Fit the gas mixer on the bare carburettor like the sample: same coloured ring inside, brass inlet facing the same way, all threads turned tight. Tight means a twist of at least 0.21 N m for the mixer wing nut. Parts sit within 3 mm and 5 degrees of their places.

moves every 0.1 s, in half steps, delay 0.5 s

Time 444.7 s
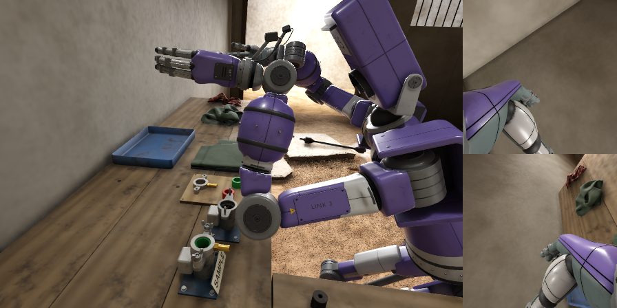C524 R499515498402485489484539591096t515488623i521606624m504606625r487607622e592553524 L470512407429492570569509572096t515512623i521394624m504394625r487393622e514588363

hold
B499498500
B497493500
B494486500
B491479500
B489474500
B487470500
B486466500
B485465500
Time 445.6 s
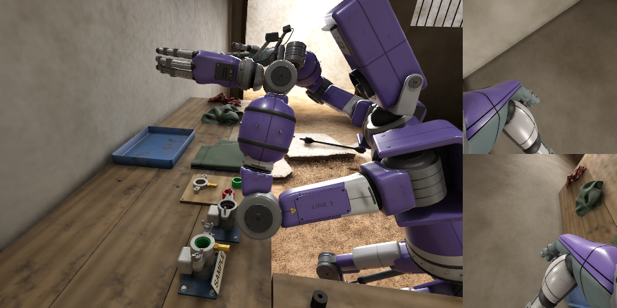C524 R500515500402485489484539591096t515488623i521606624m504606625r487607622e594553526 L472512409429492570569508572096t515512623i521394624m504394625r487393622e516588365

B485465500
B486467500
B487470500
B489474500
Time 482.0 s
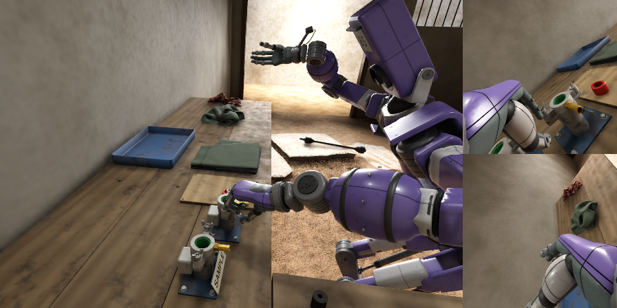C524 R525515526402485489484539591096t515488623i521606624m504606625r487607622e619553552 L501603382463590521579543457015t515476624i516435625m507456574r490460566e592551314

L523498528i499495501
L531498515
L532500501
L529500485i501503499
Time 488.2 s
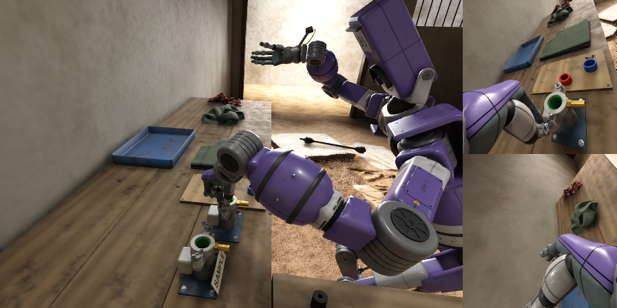C524 R525515526402485489484539591096t515488623i521606624m504606625r487607622e619553552 L493600387500600500533500406000t518464624i517451625m507456566r490459558e560574333

L502500506497516499500t497461478
Lt495461478
hold
Lt493462479
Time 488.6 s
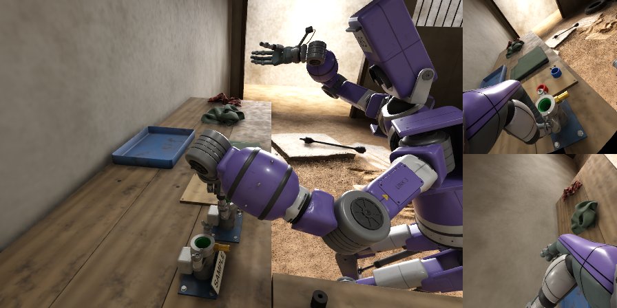C524 R525515526402485489484539591096t515488623i521606624m504606625r487607622e619553552 L492600388500600501486501401000t522464624i517452624m507455563r490458556e551575344

Lt495471486i506526484
Lt497489497i502509496
L502498506t500501500i500499500
L501496504
L503496503t499500499i499497500
Lt499500499
L501496502t497503499i499492500m500500502r500501502
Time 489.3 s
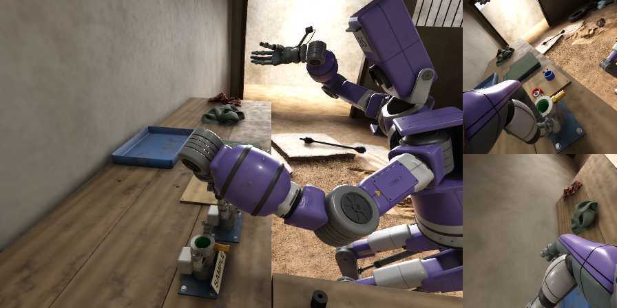C524 R525515526402485489484539591096t515488623i521606624m504606625r487607622e619553552 L492600389500600501480501402000t524464624i517453624m507455562r490457556e550575346

L501486502t493506500i498488501r500501505
L503474508t490505500i498488501m500501507r500501505
L515468537500498500500t491503500m500503506r500501506
L532470571500496500500t497499500m500501506r500501505
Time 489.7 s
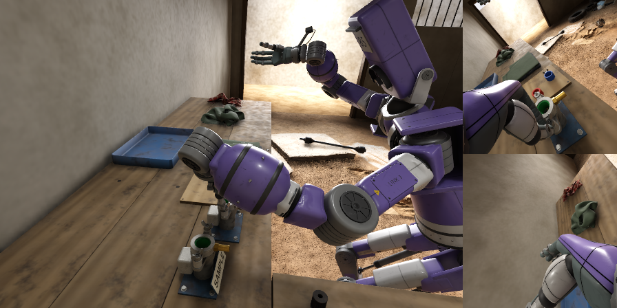C524 R525515526402485489484539591096t515488623i521606624m504606625r487607622e619553552 L493599389500600500479500402000t525468624i517451624m507455562r490457556e549575346

L543490595500496500500t500497500m499500505r500501504e496510508
L547512607500496500500e496516512
L549528614500496500500i500499500r500500501e494524519
L547534613502496499500r500500501e489526529
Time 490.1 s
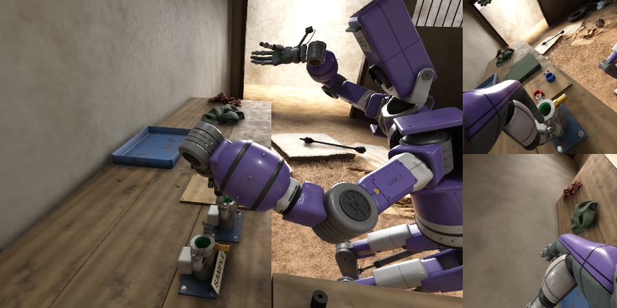C524 R525515526402485489484539591096t515488623i521606624m504606625r487607622e619553552 L493595391500600500480500402011t516473624i516439625m507456568r490459561e549574347

L546538611502496499500m500500501
L547540608502496499500
L547544607
L542546600500496500500
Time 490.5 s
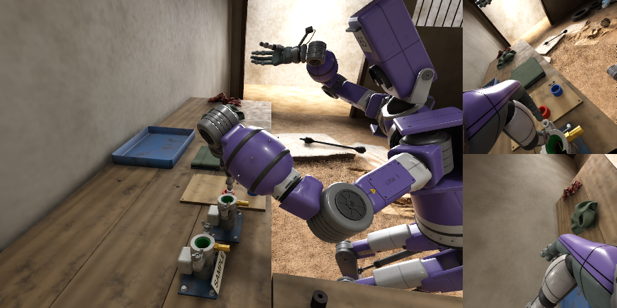C524 R525515526402485489484539591096t515488623i521606624m504606625r487607622e619553552 L502594411499600500482499402009t515471624i515437625m506457573r490460565e548577350

L536544583
L527540563502496499500
L518534538
L509526518
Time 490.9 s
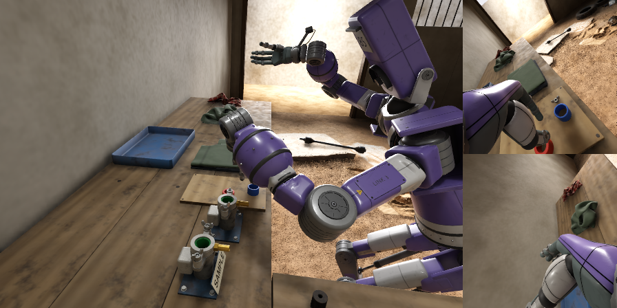C524 R525515526402485489484539591096t515488623i521606624m504606625r487607622e619553552 L512603435500600500485500401009t515471624i515436625m506457574r490460566e545583359

L502514506
hold
hold
hold
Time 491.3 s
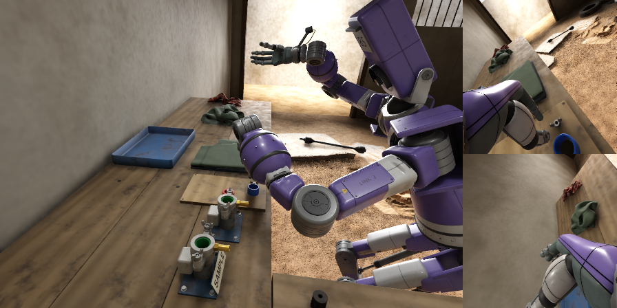C524 R525515526402485489484539591096t515488623i521606624m504606625r487607622e619553552 L518611451500600500488500401009t515470624i515436625m506457574r490460566e544588366

hold
hold
L499500498
hold
hold
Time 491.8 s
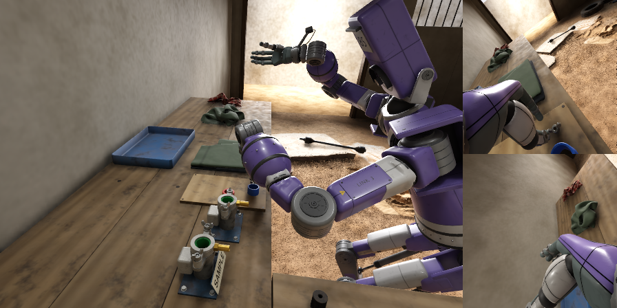C524 R525515526402485489484539591096t515488623i521606624m504606625r487607622e619553552 L519614453500600500488500401009t515470624i515436625m506457574r490460566e544589367

hold
L500510500
L500520500498500501500
L500528500e502504495
L501528502
L500522500
L500514500
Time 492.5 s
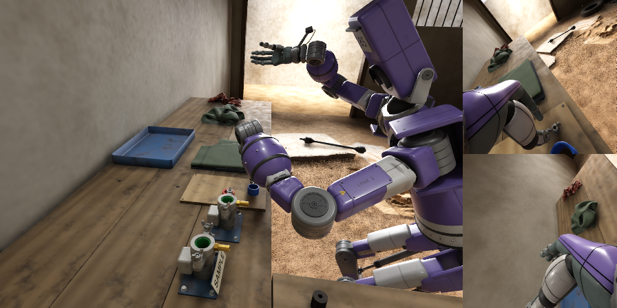C524 R525515526402485489484539591096t515488623i521606624m504606625r487607622e619553552 L519614452500600500488500401009t515470624i515436625m506457574r490460566e544590366

L500506500
hold
hold
hold
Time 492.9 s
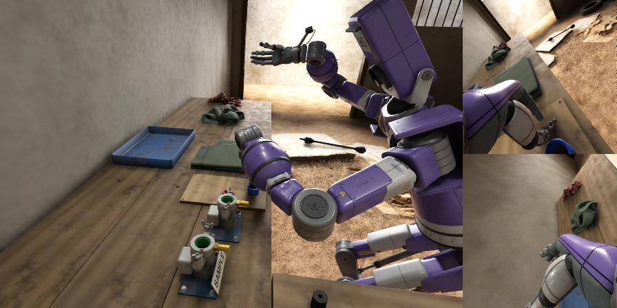C524 R525515526402485489484539591096t515488623i521606624m504606625r487607622e619553552 L519620452500600499488499401009t515470624i515436625m506457574r490460566e545591366

Lt500496500i500503500
hold
Lt500496500
Lt500497500i500503500
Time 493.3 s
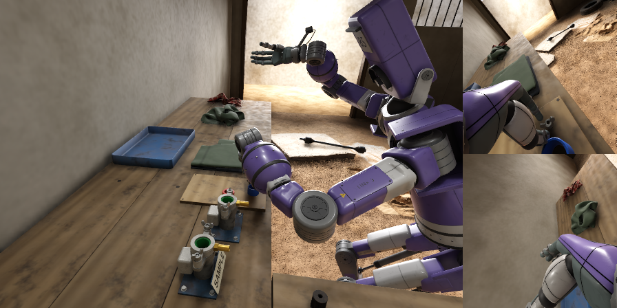C524 R525515526402485489484539591096t515488623i521606624m504606625r487607622e619553552 L519621452500600499488499401009t515470624i515436625m506457574r490460566e545591366

Lt500497500
Lt500497500i500503500
Lt500497500i500503500
Lt500497500i501503500
Lt500497500i501504500
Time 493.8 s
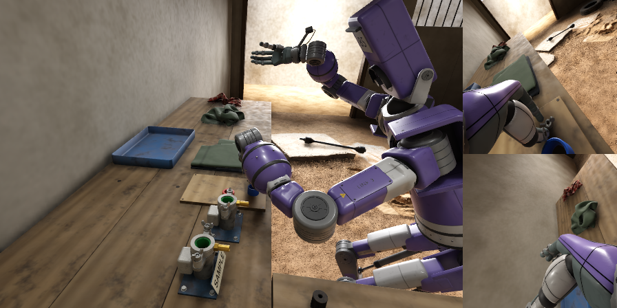C524 R525515526402485489484539591096t515488623i521606624m504606625r487607622e619553552 L519621452500600500488500401003t515466624i516439625m506457574r490460566e545591366

Lt499497500
Lt500496500i500504500
Lt500499500i500501500
Lt501496498i501505498m500500499r500500499
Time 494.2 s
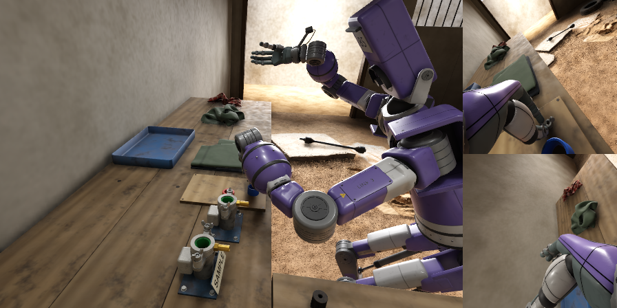C524 R525515526402485489484539591096t515488623i521606624m504606625r487607622e619553552 L519621452500600500488500401000t515462624i516443625m506457574r490460566e545591366

Lt501492496i501509496m500500497r500500497
Lt501490496i501510496
Lt501492497i501507497m500500497r500500497
Lt501496499i501503499m500500497r500500497
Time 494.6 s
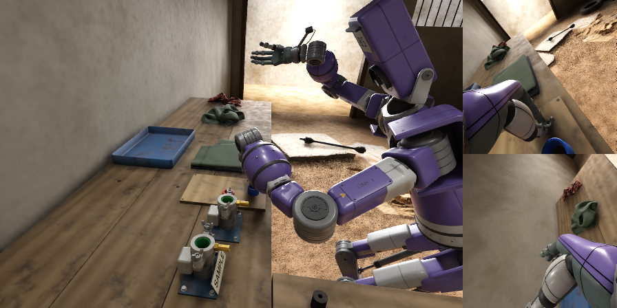C524 R525515526402485489484539591096t515488623i521606624m504606625r487607622e619553552 L519621452500600500488500401000t515461625i516444626m506457574r490460566e545591366

Lm500500497r500500497
Lm500500497r500500497
Lt500496499i500504499m500500497r500499498
hold
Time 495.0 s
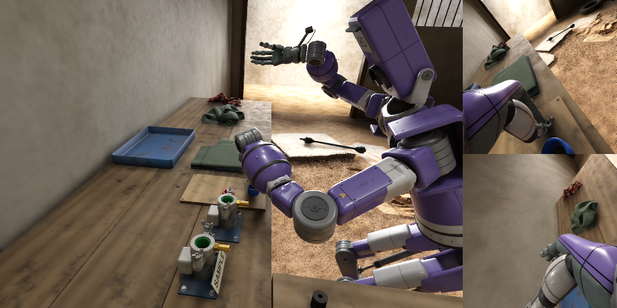C524 R525515526402485489484539591096t515488623i521606624m504606625r487607622e619553552 L519621452500600499488499401000t515460624i516446625m506457571r490460563e545591366

L500492500500498500500
L499480498500494500500
L495468493501478502500
L492462484500454500500
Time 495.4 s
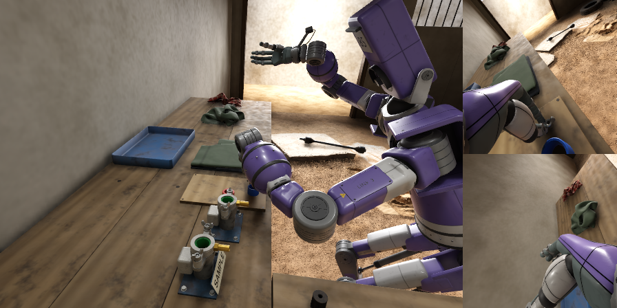C524 R525515526402485489484539591096t515488623i521606624m504606625r487607622e619553552 L519621452500600500488500401000t515460624i517445625m506456567r490459559e545591366

L488460472500432500500
L485462463500422500500t501494498i501506498m500499499r500499499
L482466455502418499500t501492498i501507498m500499498
L480468450502416499500t501491497i501508497m500499498r500499498
